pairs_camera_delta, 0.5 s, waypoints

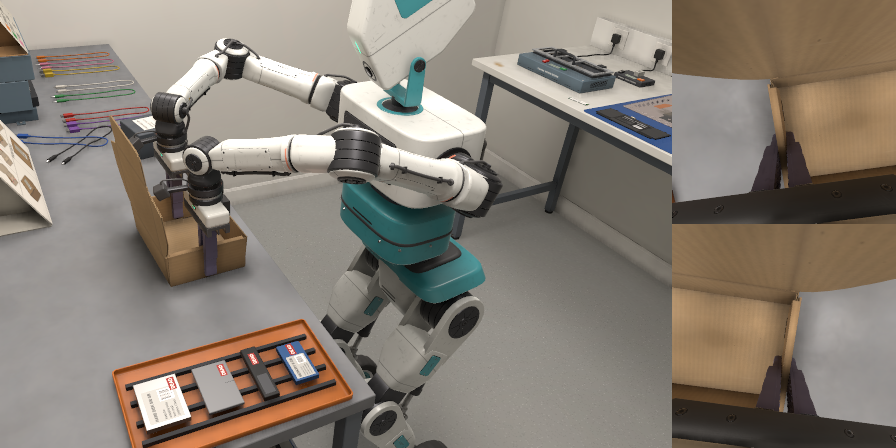R -377 -32 1487, -8 84 54, -51 -50 70, 9. L -266 89 1319, -7 84 54, -51 -49 70, 9. Base. Camera 1708, 8 -84 -54

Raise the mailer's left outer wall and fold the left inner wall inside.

R: position x=+16 y=+50 z=-76 rotation rx=-0.4 ry=-0.2 rz=+0.1 grip=-2 | L: position x=+14 y=+48 z=-74 grip=-2 | base forward=+0 left=+0 turn_left=+0.0
